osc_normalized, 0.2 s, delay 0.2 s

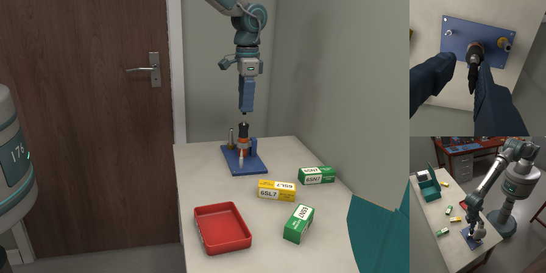R 750 137 185, 0 -1 -100, 19 98 -1, 29. Camera 422 -656 478, 22 88 -42, 97 -25 -1

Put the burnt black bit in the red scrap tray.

[0.002, 0.002, 0.003, 0.000, 0.002, -0.004, 0.99]
